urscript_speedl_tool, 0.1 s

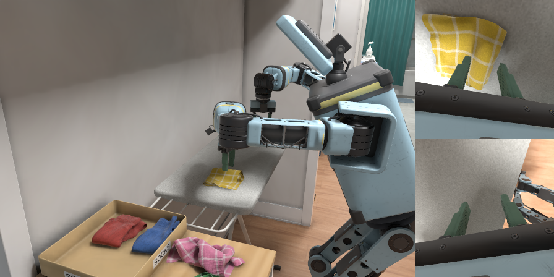R 246 454 1488, 0 100 0, 100 0 -4, 55. L 78 537 1229, -4 100 -5, 48 7 87, 47. Base. Camera 1466, 0 33 95, 100 1 0

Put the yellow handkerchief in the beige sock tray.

speedl(in_tool([0.000, 0.000, 0.000, 0.00, 0.00, 0.00]), a=5) # right
rq_move(128) # right
speedl(in_tool([-0.003, 0.017, 0.065, 0.00, 0.00, 0.00]), a=5) # left
rq_move(145) # left
set_base([0.000, 0.000, 0.00])
